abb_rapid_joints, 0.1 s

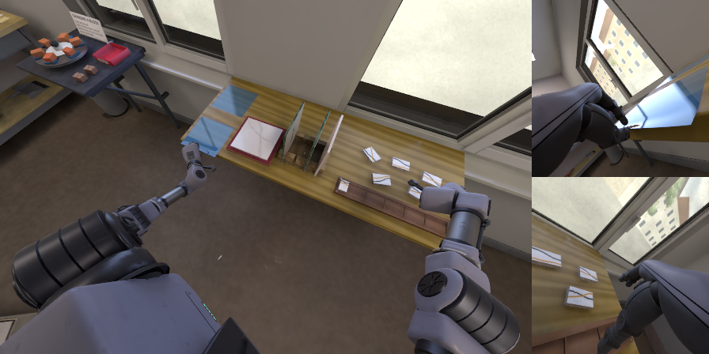R joints 70 3 8 137 33 -136, 806 -288 150, 24 -27 -93, 88 -34 32, 96, tips 15 -12 123, 26 105 124, 5 106 125, -16 106 122, -40 102 103. L joints -16 34 60 -77 -48 139, 348 677 10, 35 62 -70, -32 -62 -71, 0, tips 15 -36 124, 21 -56 126, 5 -43 74, -11 -40 66, -27 -37 59. Torso joints 526. Base. Camera 204 42 797, 31 29 -91, 68 -73 0
T_ROB_R: MoveAbsJ [69.8,3.2,8.2,136.9,32.6,-135.7], vmax, fine, tool0;
T_ROB_R: g_MoveTo 96.0;
T_ROB_R: Set_thumb [15.0,-12.0,123.1];
T_ROB_R: Set_index [25.9,105.4,124.4];
T_ROB_R: Set_middle [5.0,106.3,125.3];
T_ROB_R: Set_ring [-16.1,106.2,121.7];
T_ROB_R: Set_little [-39.7,102.0,103.2];
T_ROB_L: MoveAbsJ [-16.2,33.8,60.0,-76.8,-48.5,139.3], vmax, fine, tool0;
T_ROB_L: g_MoveTo 0.0;
T_ROB_L: Set_thumb [15.0,-36.0,124.5];
T_ROB_L: Set_index [21.2,-56.4,125.7];
T_ROB_L: Set_middle [5.0,-43.4,74.2];
T_ROB_L: Set_ring [-11.3,-40.3,66.1];
T_ROB_L: Set_little [-27.0,-37.2,59.1];
Set_torso [525.8];
Set_base [0.0,0.0,0.0];

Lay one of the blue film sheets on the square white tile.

T_ROB_R: MoveAbsJ [69.7,3.2,8.3,136.9,32.6,-135.7], vmax, fine, tool0;
T_ROB_L: MoveAbsJ [-16.6,33.7,60.8,-76.4,-48.8,138.7], vmax, fine, tool0;
T_ROB_L: Set_thumb [15.0,-41.0,124.5];
T_ROB_L: Set_index [21.2,-50.9,125.7];
T_ROB_L: Set_middle [5.0,-43.4,74.3];
T_ROB_L: Set_ring [-11.3,-40.4,65.7];
T_ROB_L: Set_little [-27.1,-37.1,59.2];
Set_base [0.2,0.0,0.0];
